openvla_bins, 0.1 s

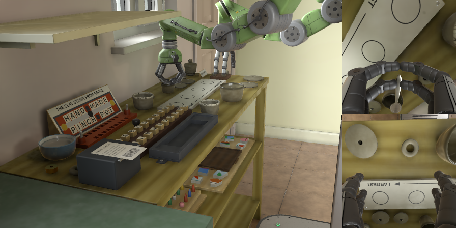R 235 -200 1731, 3 95 31, -40 29 -87, 126, tips 18 -74 147, 18 74 147, -18 74 147, -18 -74 147. L -1 -122 1626, 2 94 34, -97 11 -23, 0, tips 18 7 130, 18 -6 130, -18 -10 130, -18 10 130. Base. Camera 453, -3 -95 -31

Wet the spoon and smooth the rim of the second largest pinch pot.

128 128 128 128 128 128 255 128 128 128 128 128 128 128 128 128 128 128 128 128 128 128 128 128 128 0 128 128 128 128 128 128 128 128 128 128 128 128 128 128 128
